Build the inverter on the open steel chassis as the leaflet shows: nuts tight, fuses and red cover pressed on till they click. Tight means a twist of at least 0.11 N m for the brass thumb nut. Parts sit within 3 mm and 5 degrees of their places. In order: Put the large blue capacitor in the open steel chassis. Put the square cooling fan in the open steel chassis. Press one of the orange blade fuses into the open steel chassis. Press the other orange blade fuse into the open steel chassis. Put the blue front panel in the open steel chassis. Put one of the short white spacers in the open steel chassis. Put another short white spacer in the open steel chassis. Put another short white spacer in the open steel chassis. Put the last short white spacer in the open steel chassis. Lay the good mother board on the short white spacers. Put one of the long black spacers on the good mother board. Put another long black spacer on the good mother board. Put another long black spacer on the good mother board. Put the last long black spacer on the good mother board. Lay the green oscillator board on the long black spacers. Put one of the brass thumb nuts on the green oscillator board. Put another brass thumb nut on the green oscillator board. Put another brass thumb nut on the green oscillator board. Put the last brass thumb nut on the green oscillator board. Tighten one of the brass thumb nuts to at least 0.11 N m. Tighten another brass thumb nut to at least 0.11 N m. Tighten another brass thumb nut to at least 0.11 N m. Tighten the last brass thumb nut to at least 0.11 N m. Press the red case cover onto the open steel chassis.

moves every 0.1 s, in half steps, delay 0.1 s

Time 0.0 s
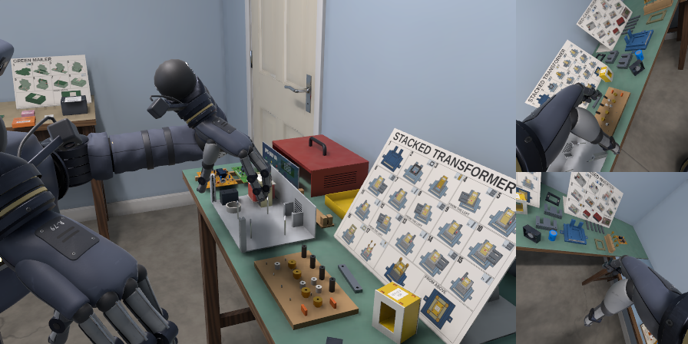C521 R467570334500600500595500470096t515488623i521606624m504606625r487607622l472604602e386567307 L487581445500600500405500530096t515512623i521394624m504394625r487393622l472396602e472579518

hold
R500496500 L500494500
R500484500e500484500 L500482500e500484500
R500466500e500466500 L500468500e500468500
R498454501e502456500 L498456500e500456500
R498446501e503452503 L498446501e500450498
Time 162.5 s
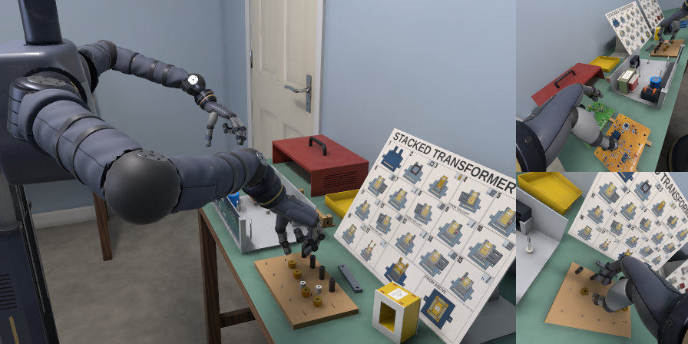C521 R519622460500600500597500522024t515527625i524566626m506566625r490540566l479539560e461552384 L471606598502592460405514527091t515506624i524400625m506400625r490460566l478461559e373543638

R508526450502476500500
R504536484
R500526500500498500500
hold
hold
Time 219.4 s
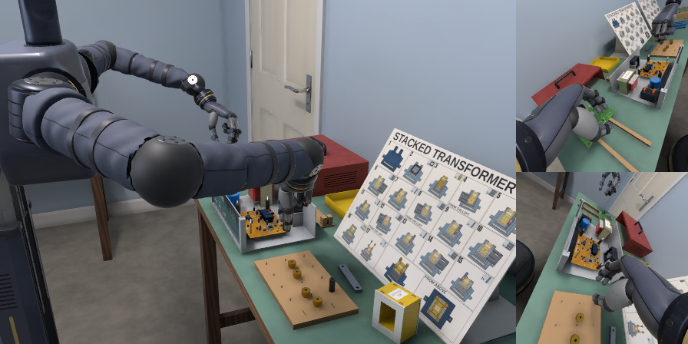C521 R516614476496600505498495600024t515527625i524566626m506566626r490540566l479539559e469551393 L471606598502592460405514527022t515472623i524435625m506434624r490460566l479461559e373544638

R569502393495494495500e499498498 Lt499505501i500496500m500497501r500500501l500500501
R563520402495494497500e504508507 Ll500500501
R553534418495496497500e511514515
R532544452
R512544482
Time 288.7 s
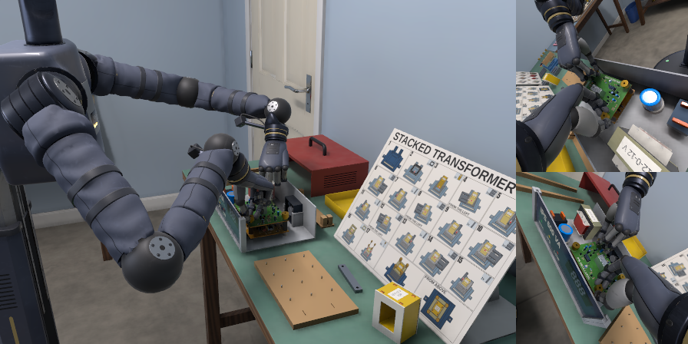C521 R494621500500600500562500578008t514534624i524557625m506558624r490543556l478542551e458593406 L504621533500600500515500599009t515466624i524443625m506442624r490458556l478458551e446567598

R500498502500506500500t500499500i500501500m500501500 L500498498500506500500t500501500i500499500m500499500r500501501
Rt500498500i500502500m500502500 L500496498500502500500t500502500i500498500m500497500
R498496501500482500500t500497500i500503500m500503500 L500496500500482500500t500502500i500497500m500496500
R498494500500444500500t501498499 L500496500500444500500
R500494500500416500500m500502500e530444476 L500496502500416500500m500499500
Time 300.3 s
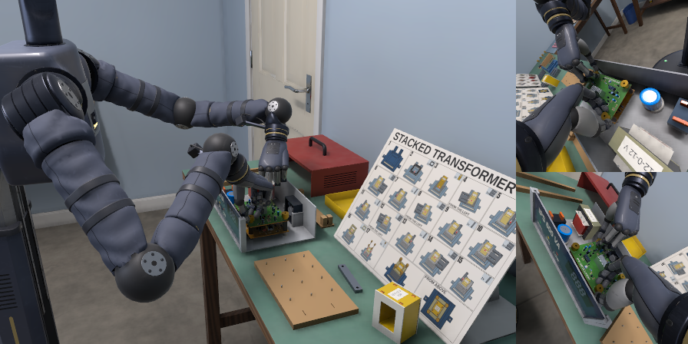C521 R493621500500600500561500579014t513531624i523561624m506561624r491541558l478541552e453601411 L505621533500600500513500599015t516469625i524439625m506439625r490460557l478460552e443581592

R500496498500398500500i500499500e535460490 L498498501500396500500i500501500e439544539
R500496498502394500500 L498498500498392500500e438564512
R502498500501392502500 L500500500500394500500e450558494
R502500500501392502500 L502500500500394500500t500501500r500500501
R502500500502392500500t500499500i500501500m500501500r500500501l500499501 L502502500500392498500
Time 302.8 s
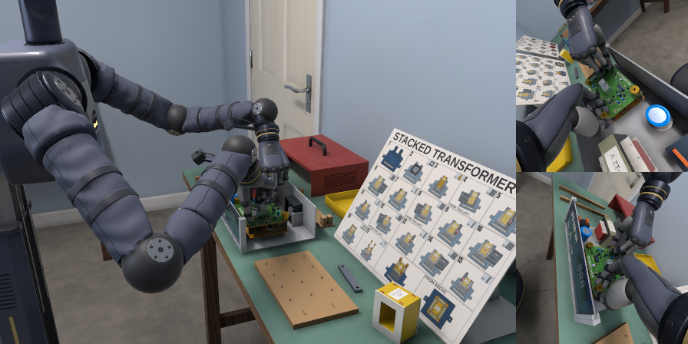C521 R494621500499600499541501591008t512535623i524558624m506558624r490541558l479540553e458594407 L504622533500600501490499599008t516465623i524442625m506442624r490460559l479460553e436588596

R500498502502534499500 L499496498498532501500
Rt506517494i498493497m499493497r500501499l500501499 L499496498500508500500t499482493r499499499l500499499
R499498504500502500500
hold
R500498502t505516495m500494498r499501499 Lt499484494i499507497m500506497r500499499
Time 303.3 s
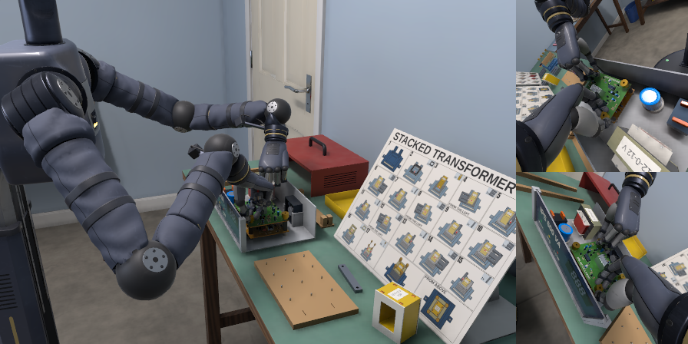C521 R494621500500600500563500578008t513534623i523558624m505557624r490542557l478542552e454599409 L504622533500600500515500599008t516465624i523442625m506442624r490458557l478459552e442584591

R500498502500502500500t502507498i500497499m500498499r500501500 L500496498500502500500t499493498i500503499m500503499
R500498502500506500500t500499500i500501500m500501500r500499500 L500496498500506500500t500501500i500499500m500499500r500501500
Rt500498500i500502500m500502500r500499500 Lt500502500i500498500m500498500r500501501
R498496501500498500500t500498500i500503500m500503500 L499496498500498500500t500502500i499497500m500497500
R498494501500464500500 L498494500500464500500t500501500m500497500
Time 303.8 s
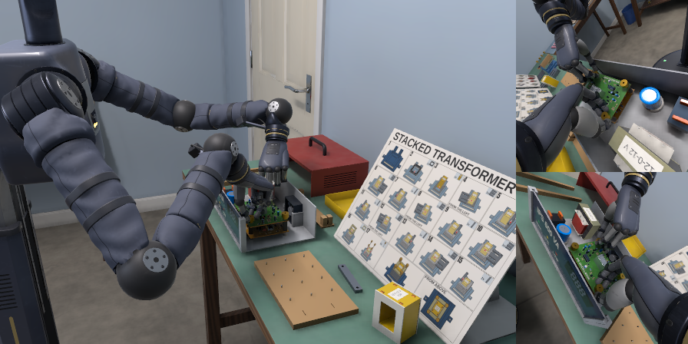C521 R493621500500600500564500577013t513532624i523560624m505559624r490541556l478542551e454600410 L504621533500600500518500598013t516468624i524440625m506441624r490459557l478458551e443583590

R500496500500420500500i500501500 L500496502500420500500
R500496498500396500500 L500498502500394500500t500500499e439544541
R502496500502390500500 L498498500500388500500e441556515
R502498500502388500500e546478540 L500500500500388500500t500501500i501499500m500499500r500500502l500501501
R502498499502388500500t501499500i500501500m500501500r500500502l500499501 L502500500500390500500l501502503e465546481
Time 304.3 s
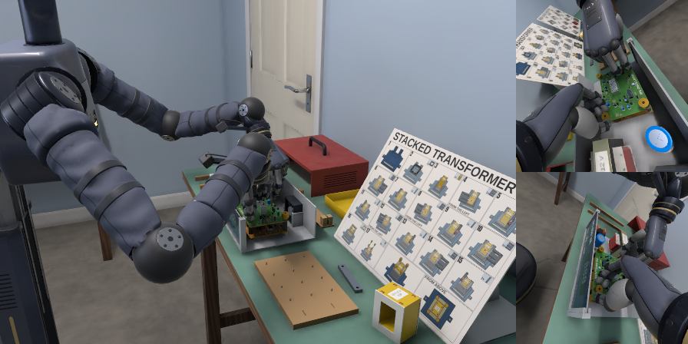C521 R493620500500600499488501599015t513531624i524561624m505561624r490541556l478542551e462591408 L504620533499600501440499580016t516469623i523438625m506438624r490459557l478459552e431592597

R500500500501388502500 L500502500500388500500t499501501i501498501m501498501r500501505l501502506
R500504502500384502500l500500501 L500506500502384500500
R500506500500404500500i500501501m501501501r500499503l501499502 L500506500502406499500
R502502500500452500500r500500502l501499502 L500504498502452499500r500500502l500500502
Rr500500502l501499502 L498502500502486500500r500500502l500500502
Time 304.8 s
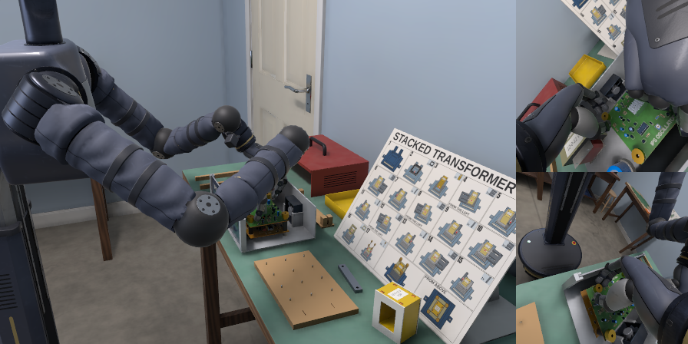C521 R494621501500600500412500548017t514530624i523562625m506562624r490541560l478540554e475586426 L505621533500600499400500498019t515470624i524436626m507436625r490460562l479461558e426603586

R497500497500498500500 Lr500500502
Rl500500501 Lr500500502
Ri501502500r500500501 Lr500500502
R498500500500498500500t501504501i501497501m500496501r500499505l500499505 L500500498500498500500t500495500i500506500m500505500
R498500500500494500500 L500500498500494500500
Rt501500500i500501500m500501500 Lt500497500i500503500m500502500
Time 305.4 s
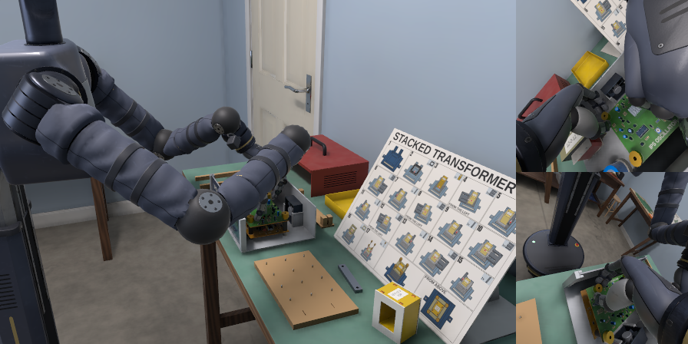C521 R494621501500600500411500546016t514530624i523561625m506562625r490541563l478539556e475585428 L505621533500600500400500495017t515469624i524437626m507437625r490460566l479461559e427604585

Rt502505498i499500498m500500498l500501500 Lt501495498i499501499m500500499r500500499
R500500500498524500500t501506500i500499500m500498500 L500500500502524500500t501490497i499503498m499502498r500500497l500500497
R500502500498570500500t501503499i501501500m500499500 L500500500502572500500t501492497l501500497
R498500500500604498500t501510497i500497499m500497499r500500499l501500499 L500498500500604500500t501489497i499504499m500503499r500500497
R498500500500614498500t502517494i499493497m499494497r500500497l501500497 L500498502498612500500t501486495i499505498m500504498r500500497l501499498
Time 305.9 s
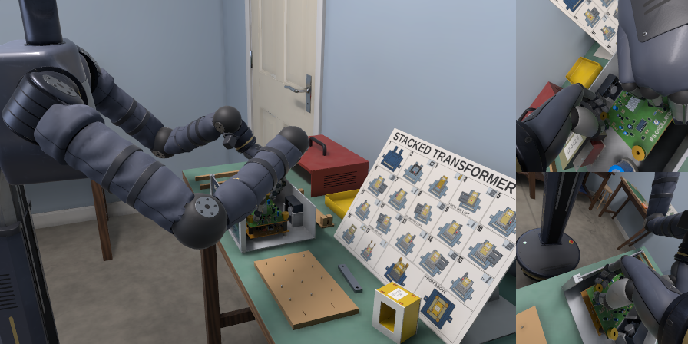C521 R494621500500600499423500564013t514532625i524559625m506559625r490540566l478540559e473587424 L504622533499600501402499518010t515467624i523442625m506441624r490460564l479461557e426602589

R498500500502612500500t504520493i498492497m499493496 L501498502496612499500t501484494i499507497m500506497l500500498
R498498501502608500500i498492497r500500497 L502498500496610499500t501482494i499508497m500507497r500500497l500500498
R498498501502608499500t505519493i498491497m500493497r500500497l500500498e444540474 L502496500498608500500t500483494r500500497l500500498
R498498501502610499500t504519493l500500498e444556501 L500496498498610500500l500499498
R500496502502604499500r500500497l500501498 L500496498496604499500i498509497m500507497r500499498l500499498
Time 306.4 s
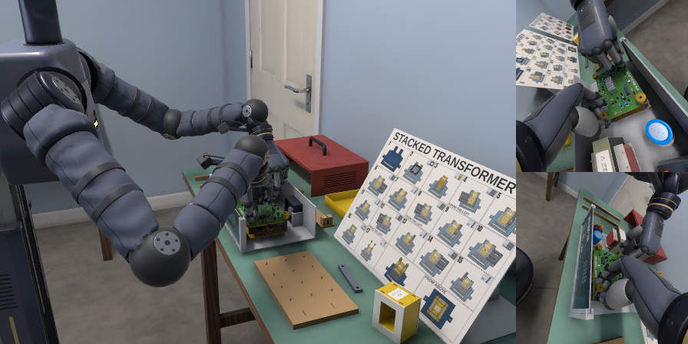C521 R494622500500600499517501598008t514534624i523558624m505558624r490540562l479540556e459594408 L504622533500600502466498594008t516465623i524442625m506441624r490460559l479460554e433590596

R500496502502566499500m500492497l500501498 L500496498496566499500
Rr500501497l500501498 L500496498498524500500
Li498508497r500499499l500499499
Rl500501498
R500496502500502500500t503514496i499493498m500494498 Lt499487496i499506498m499506498
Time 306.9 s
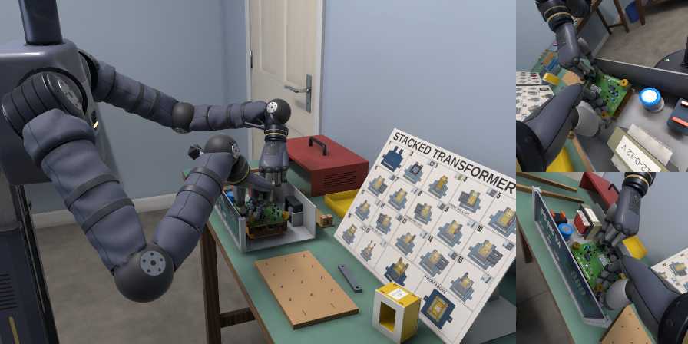C521 R493622500500600500562500578008t514535624i523558625m506558624r490541558l478541552e453601410 L504622533500600500515500599008t516465624i524442625m507441624r490459557l478459552e442584590

R500498502500504500500t501505499i500498499m500498499l500500501 L499496498500504500500t500496498i500502499m500502499
R500498502500506500500t500499500i500501500m500501500r500500501 L499496498500508500500t500501500i500499500m500499500r500501501l500501501
R498496501t500499500i500503500m500502500 L500496498500504500500t500502500i500498500m501497500
R498494501500490500500t500498500i500503500m500503500 L500494498500490500500t500502500i500497500m500497500
R500494502498450500500 L500494500500450500500
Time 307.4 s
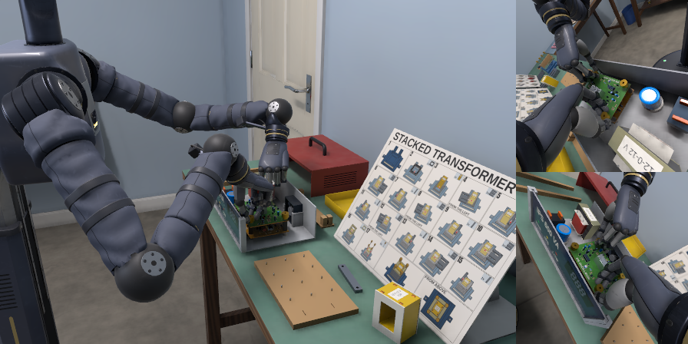C521 R493621500500600500565500576012t513532624i524560625m506559625r491541558l478541553e453601411 L504621533500600500518500598013t516468624i524441625m506440624r491460558l478459552e443584589

R500496500498410500500t501499499m500502499 L500496502502410500500m500499500
R500498498500394500500e538462495 L498498501500394500500e439542539
R500498498502394500500 L498500500500394500500i500499500m500499500r500500502l500500502
R500498500501394502500 L500500500500394500500t499501500i500498500r500500504l501501504
R502500500501394502500 L500500500500394500500i500498501m500498501r500501503
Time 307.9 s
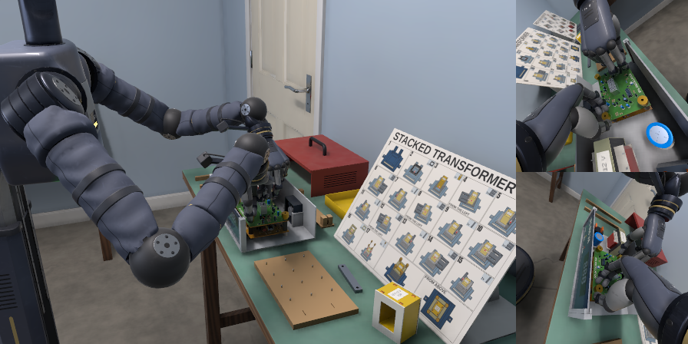C521 R493620500501600499494501600016t514531623i524562625m506562624r491541558l478541553e462593410 L504620533499600501445499583016t516469624i524438625m507438624r491460558l478460553e431592598

R502502500502390500500t500499501i500501500m500501501r500500502l501499502 L500504500500390500500r500500502l500500503e483544461
R500504500500386500500i500502500r500500504l501499503 L500506500500386498500t500501501r500500502l500500503
R500504500500410502500m500501501l501498503 L500506498500410498500l500500502
R500502500500458502500t501500500r499500503l500499503 L499504498502456500500r500500502
R498502500498490500500i500502501 L498502500r500500502l500500501
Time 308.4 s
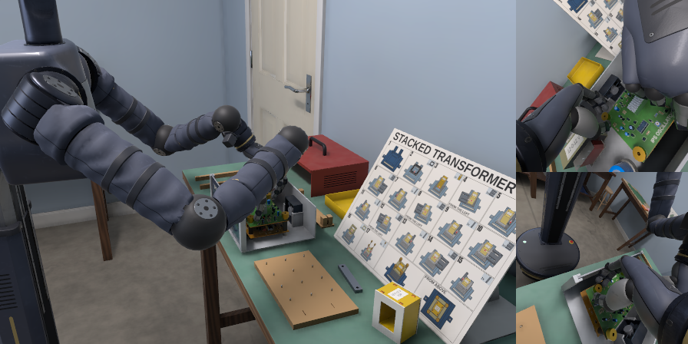C521 R494621501500600501414500551018t514530624i523562624m506563625r491540562l479540556e474586427 L505621533501600499400501501019t515470624i524436626m507436625r491460563l478460558e427602588

R497502497r500500502 Li500499500
Lr499500502
hold
Rt500503500i501497500m500496500r500500502l500500502 L500500500500500500500t500495500i500505500m500504500
R497502497500496500500t500504500i501496500m500495500 L500500500500496500500t500494500i500506500m500505500
R499502498500492500500e506492501 L498500500500494500500m500505500
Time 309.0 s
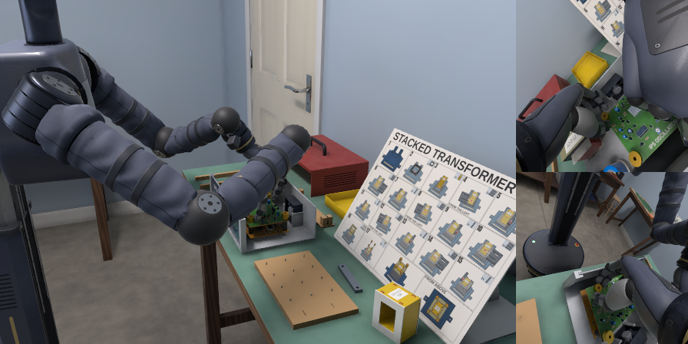C521 R494621501500600500412500547017t515530624i523562625m506563625r490540565l479539558e475586429 L505621533500600500400500496018t515470625i524436626m507437625r490460566l478460559e428602586

R498500500500496500500t501501500i500501500m500500499e507488498 Lt500494498i499501499m500501499
R498500500498510500500t501509497i499498499m500498498r500500498l501500499e501492486 L500500500500510500500t501490496i499503498m500501498r500500497l501500498
R498502500498552500500t502514495i499495498m500495497r500500497l501500497 L500500500500552500500t501491496
R498502500500594500500t502517495i499494498m500494498 L502500500500594500500t502490497i499504499m499502499r500500497l501500497
R498500501502610499500t503517494i499493498m500495498r500500497l501500497e447530421 L502498500500610500500t502484495i499506498m499505498r500500497
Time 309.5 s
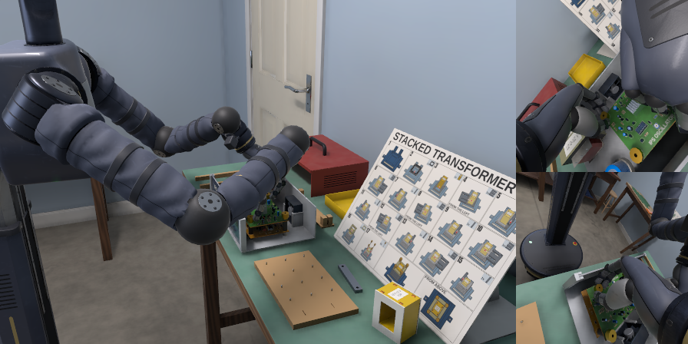C521 R494621500500600499419500558010t514533624i523558625m506558623r490540564l479539558e475585424 L504622533499600500401499510010t515466624i524441625m507441624r490460564l479460558e427601589

R498500501500610498500t504518494m500494498r500500497 L500498500498608500500t501481493i499508497m500506497l501500498
R498500500500608500500l500500498 L502498500496606499500t500481493i499509497m500507498r500500497l500500498
R498500501502606500500i499494497r500500497l500500498e448532461 L502498499496608499500l500500498
R498500501502608499500l500500498e438560493 L500496498498608500500r500499497l500500498
R498500501502610499500e442566517 L500496498498610500500l500499498
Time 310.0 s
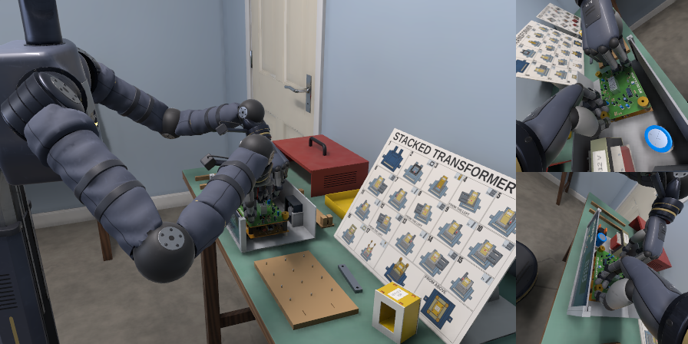C521 R494621500500600499507501600009t514534624i524557624m506558624r491540560l479539554e461592408 L504622533500600501456499590008t516465624i524442625m506442624r490461560l479460554e432590598

R498498501502588500500m499493497r499501498l500501498 L500496498498588500500m500507497r500499498l500499498
R498498501502544500500 L500496498498542500500
hold
Rt505518493i498491497m500491496r500501499l500501499 L499496498500502500500t499483494i498507497m500506497r500499499l500499499
hold
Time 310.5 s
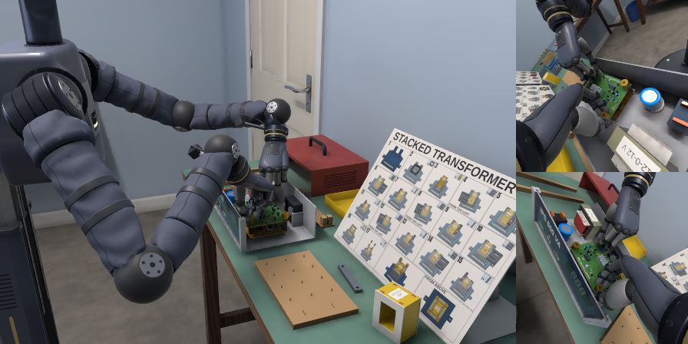C521 R493621500500600500563500578008t514535623i524558624m506558624r490541557l479540552e452602411 L504622534501600500514500599008t516465624i524442625m506442624r490460557l478459552e442583591

hold
R499498504500504500500t502509497i499496499m500496498 L499496498500504500500t500491498i499504499m500503499
R497498503500506500500t499500500i500500499m499500500 L499496498500506500500t501500500i501500500m499500500r500501500l500501500
R498496501t499499500i500502500m500502500 Lt500501500i500499500m500498500
R498496501500490500500t500498500i500503500m500503500 L500496498500492500500t500502499i500497500m500497500
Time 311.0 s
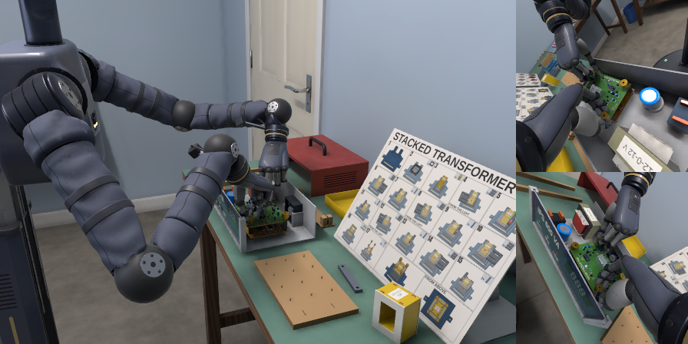C521 R494621500500600500564500577010t514533624i524558624m506558624r490542557l478541551e452602411 L504622533500600500517500599010t516466624i524441625m506442625r490459556l478458551e443583591

R500496502500448500500 L500494500500448500500t500502499i500496500m500496500
R500496500500406500500i500501500 L500496502500406500500
R500494498500392500500e542460498 L498498501500392500500i500499500m500499500e435552530
R502496500502394500500 L498500500500392500500r500500501l500500501e443558505
R502500500502392500500 L500500500500390500500t499501500i500499500m500499500r500501502l501501503
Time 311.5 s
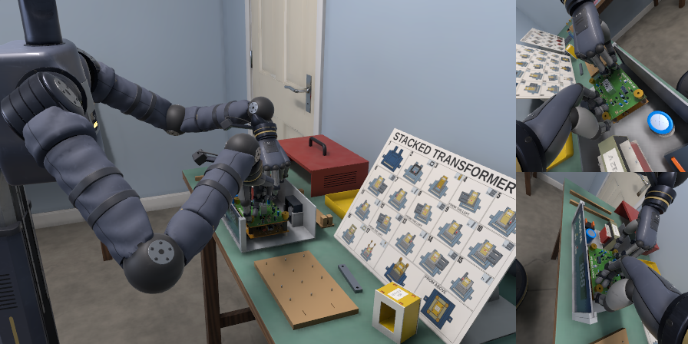C521 R493620500500600499512501599015t514531624i524561624m506561624r490542557l478541551e459595409 L504621533500600501461499592017t516469624i524437625m506437624r490460557l478459551e433590597

R502500499500390500500 L500500500500390500500t499501501r500500505
R500502500500386502500 L500504500500388500500i500499501m500499501r500500504l501501505e484544455
R500504502500386502500 L500508500502386499500m501499501r500500503
R500504500500418500500 L500506500502416499500i499499500r500499504l500500504
R500502500500466500500 L500502500502464499500l500500502
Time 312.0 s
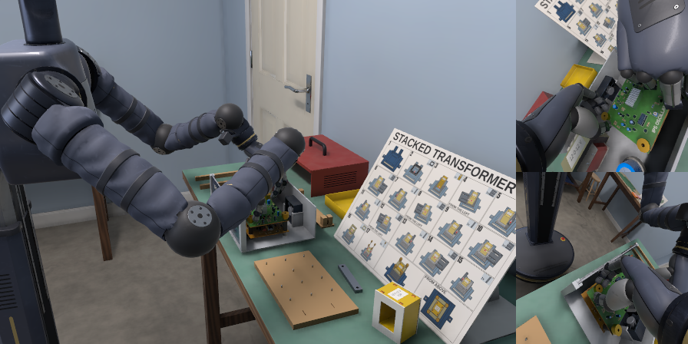C521 R493621500500600500420500560015t514531624i524561624m506561624r490542557l478541551e473588425 L504621533499600499401499512019t515471625i524436626m506436625r490460562l479461557e426602588

R498500500500492502500 L500500500502492500500r500500503l500500502
Rt500501499
Rt501499500i501503501m501501501r500499505l500498504 Lt500498500m500502500
R499500498498498500500i500500501m501497501r500499510l501498508 L498500500500498500500t500494500i500504501m500505500
R499500498499494498500t501498501i500499501 L498500500500494500500m500505500
